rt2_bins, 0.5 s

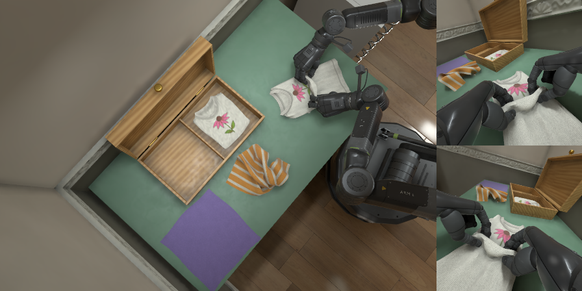R 605 -27 799, -30 28 -91, 55 83 8, 2, tips 17 39 123, 25 57 125, 8 55 124, -10 42 56, -22 42 51. L 542 23 800, 35 -23 -91, -70 -71 -8, 4, tips 16 -40 122, 24 -59 125, 5 -59 123, -10 -43 56, -22 -42 51. Base. Camera 696 524 2115, 7 -14 -99, -89 -45 0

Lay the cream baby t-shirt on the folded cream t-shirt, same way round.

0 129 127 138 128 128 128 255 128 128 128 127 127 127 128 128 128 128 128 128 128 128 128 128 128 137 128 128 128 255 128 127 128 128 129 128 128 130 128 128 128 128 128 128 128 128 128 128
